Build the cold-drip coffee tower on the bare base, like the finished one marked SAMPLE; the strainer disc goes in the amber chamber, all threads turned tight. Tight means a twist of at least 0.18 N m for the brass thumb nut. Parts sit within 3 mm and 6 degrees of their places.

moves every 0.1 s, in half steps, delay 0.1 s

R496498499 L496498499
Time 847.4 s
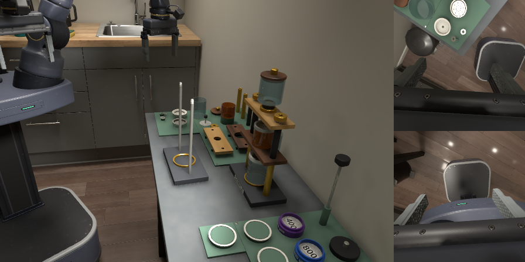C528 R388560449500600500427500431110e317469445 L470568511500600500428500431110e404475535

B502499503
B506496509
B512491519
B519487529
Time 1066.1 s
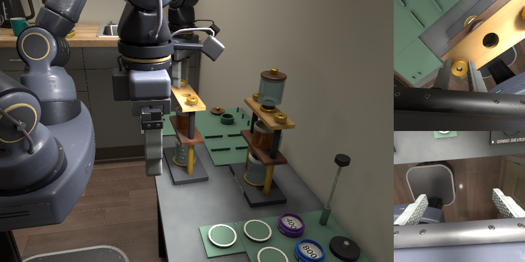C528 R486560346500600500523500403110e416479318 L491570447500600500435500424026e433482490

L501500498498616499500
L499500498498616499500
L499500498498616499500e513522529
L499500498500620500500
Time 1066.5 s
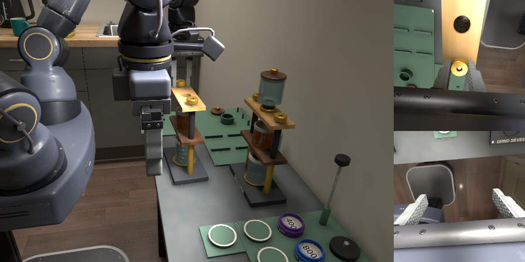C528 R486560346500600500523500403110e416479318 L491570447500600500400500495026e435485494

L499500498500618500500
L499500498500616500500
L499500498500618500500
L499500498500620500500
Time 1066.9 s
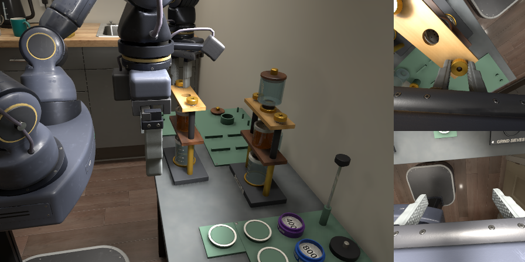C528 R486560346500600500523500403110e416479318 L492570447500600500429500570026e437489499

L497500497500618500500e517532528
L497500497500616500500
L497500497500616500500
L496500499500592500500
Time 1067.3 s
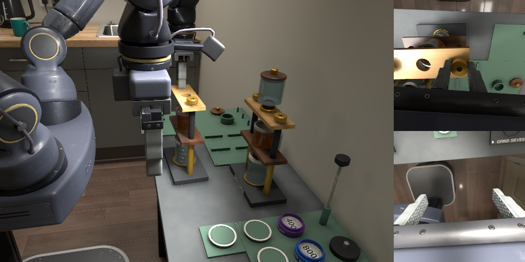C528 R486560346500600500523500403110e416479318 L492570447500600500503500600026e440495504

L496500499500550500500
hold
hold
hold
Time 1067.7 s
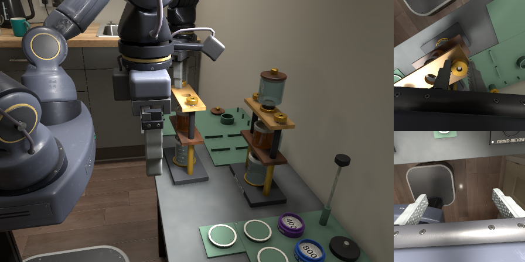C528 R486560346500600500523500403110e416479318 L492570447500600500534500594026e441497505

L498500499500500500510
hold
hold
hold
hold
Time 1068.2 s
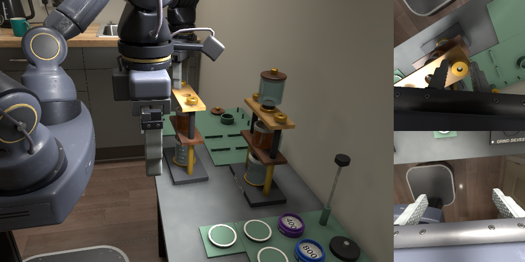C528 R486560346500600500523500403110e416479318 L492570447500600500535500594036e441497505

hold
L498498501500474500500
L498498501500430500500
L498498499500398500500
L496498499500386500500e489474480
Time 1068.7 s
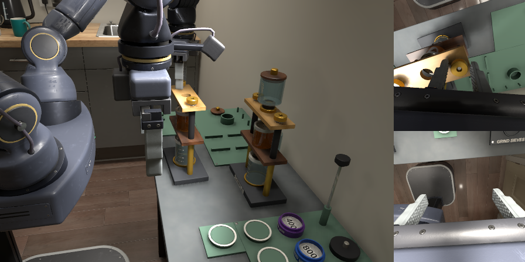C528 R486560346500600500523500403110e416479318 L492570447500600500495500600036e440494503

L498498499500382500500
L498498501500382500500
L498498499500384500500
L498498499500382500500
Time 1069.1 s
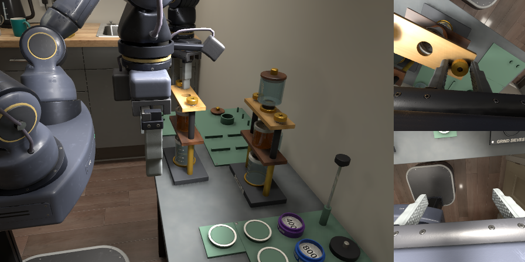C528 R486560346500600500523500403110e416479318 L492570447500600500423500564036e437488498

L498500501500382500500
L498500501501382498500
L498498501501382498500e489484480
L498498499500382500500
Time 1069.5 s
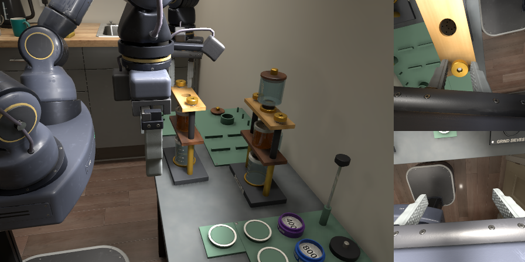C528 R486560346500600500523500403110e416479318 L492570447500600500403500477036e434484493

L498498501500382500500
L498498499500384500500
L498498499498384499500
L498498501500382500500
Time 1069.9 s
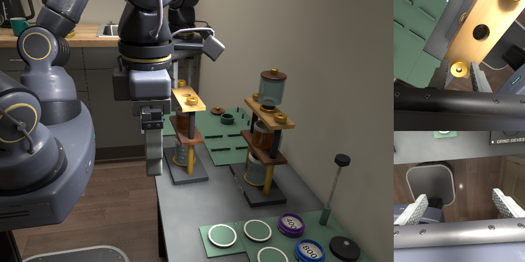C528 R486560346500600500523500403110e416479318 L492570447500600500443500418036e432481489

L498500501500386500500
L498500499500382500500
L498500499500382500500
L498498501500382500500
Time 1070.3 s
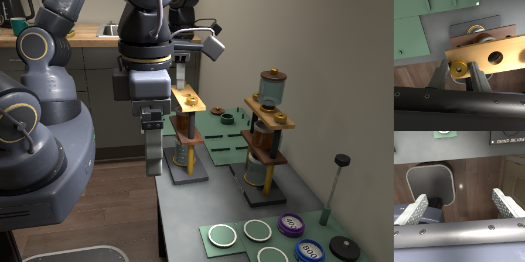C528 R486560346500600500523500403110e416479318 L492570447500600500520500402036e431478484

L498498501501382498500e494492484
L498498501501382498500
L498498501500384500500
L498498499498382499500
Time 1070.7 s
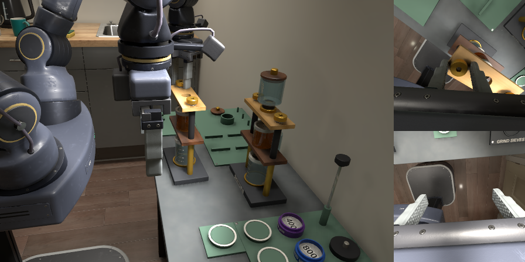C528 R486560346500600500523500403110e416479318 L492570447500600500585500448036e429476480

L498500499500382500500
L498500501500384500500
L498498501500384500500
L498498501500382500500
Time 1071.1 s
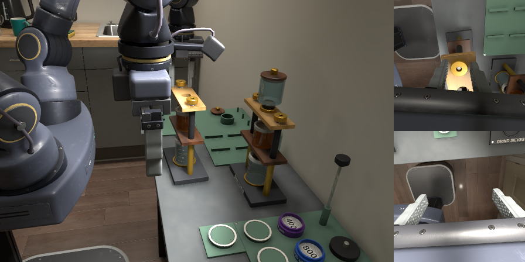C528 R486560346500600500523500403110e416479318 L492570447500600500593500538036e428475475

L498498499500408500500
L498500499501450498500
hold
hold
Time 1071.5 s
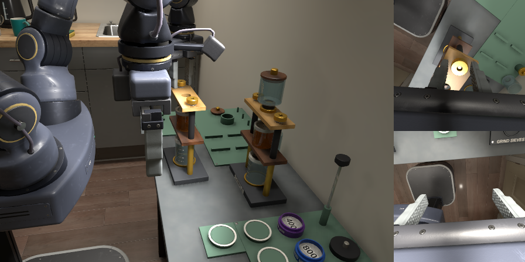C528 R486560346500600500523500403110e416479318 L492570447500600500576500565036e427474472

hold
L498498501500502500484
hold
hold
hold
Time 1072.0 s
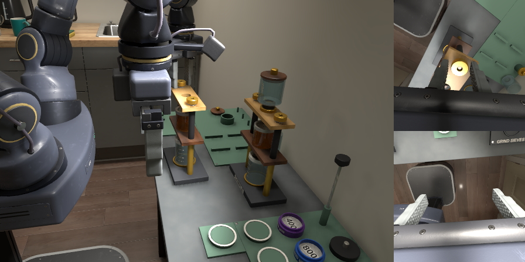C528 R486560346500600500523500403110e416479318 L492570447500600500576500565027e427474472

hold
hold
L498500501500524500492
L498500501500568500500
L498500501500604500500
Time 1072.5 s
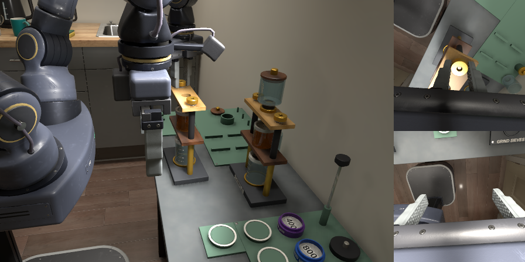C528 R486560346500600500523500403110e416479318 L492570447500600500588500547026e428474473

L498500501500614500500e508510529
L498500501500618500500
L498500501500614500500
L499500502500616500500
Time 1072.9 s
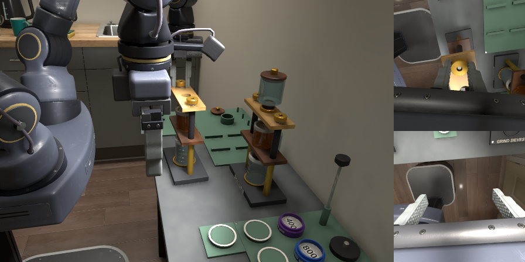C528 R486560346500600500523500403110e416479318 L491570447500600500595500469026e429476479

L499500502500618500500
L499500502500618500500
L500500500500618500500
L500500500500616500500
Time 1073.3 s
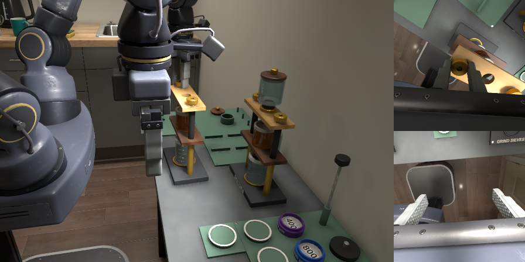C528 R486560346500600500523500403110e416479318 L491570447500600500551500414026e430478483

L500500500500618500500
L502500501500616500500
L502500499501618498500e513516527
L501500498501616498500
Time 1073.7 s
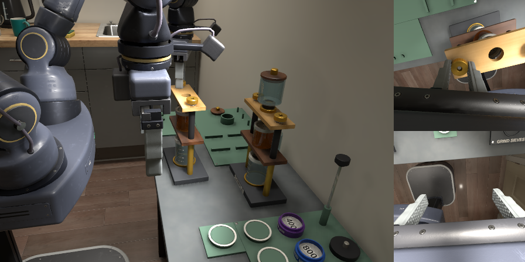C528 R486560346500600500523500403110e416479318 L491570447499600500472500404026e432480488

L501500498501618498500
L501500498501620498500
L501500496501618498500
L501500496500618500500
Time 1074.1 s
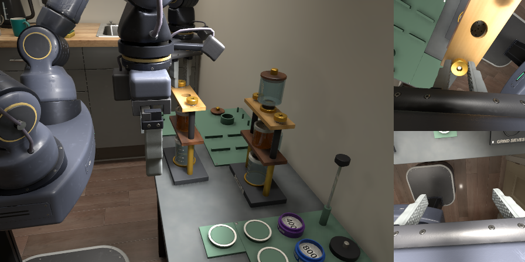C528 R486560346500600500523500403110e416479318 L491570447500600500410500455026e434483492

L499500496500618500500
L499500496498616499500e513524527
L499500496498618499500
L497500495498618499500
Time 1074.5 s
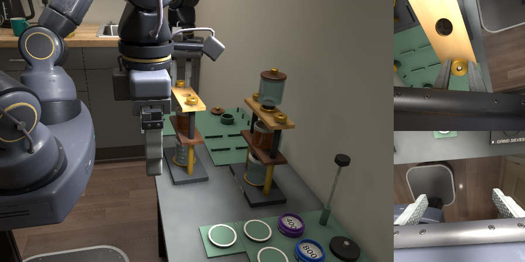C528 R486560346500600500523500403110e416479318 L492570447500600500407500536026e436487497

L497500495500616500500
L497500497500616500500
L497500497500616500500e518530526
L497500497500616500500
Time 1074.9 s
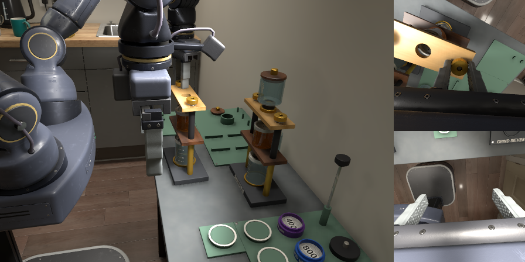C528 R486560346500600500523500403110e416479318 L492570447500600500473500596026e439492502

L497500497499616502500
L496500499499594502500
L496500499500550500500
hold
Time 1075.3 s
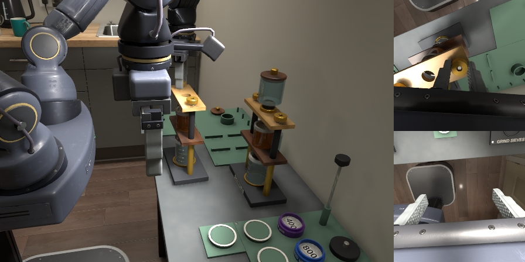C528 R486560346500600500523500403110e416479318 L492570447500600500532500595026e441497505

hold
L496500499500500500510
hold
hold
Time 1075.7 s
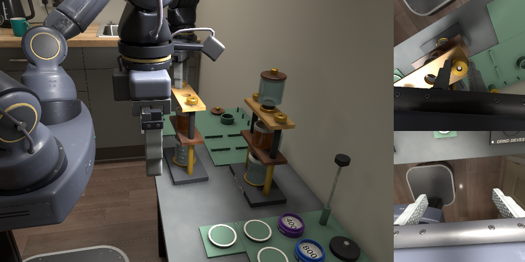C528 R486560346500600500523500403110e416479318 L492570447500600500534500594033e441497505

hold
L498500501500492500500
L498498501500454500500
L498498501500412500500
